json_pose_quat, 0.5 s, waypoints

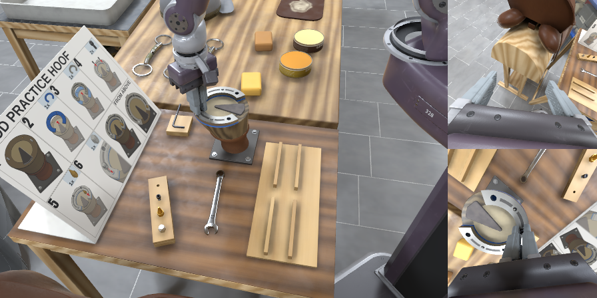R 340 -490 151, 0 1 -100, 99 14 0, 8. L 358 202 297, 69 -28 -67, -37 -93 0, 94. Base. Camera 590 100 699, -31 -60 -74, -86 51 -5
{"right": {"position": [0.340, -0.490, 0.151], "rotation": [0.004, -0.657, -0.754, -0.002], "gripper": 0.008}, "left": {"position": [0.358, 0.202, 0.297], "rotation": [0.078, 0.896, -0.174, 0.400], "gripper": 0.094}, "base": [0.000, 0.000, 0.000]}

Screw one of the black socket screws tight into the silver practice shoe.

{"right": {"position": [0.341, -0.490, 0.152], "rotation": [0.002, -0.954, -0.298, -0.001], "gripper": 0.000}, "base": [0.001, 0.000, 0.000]}
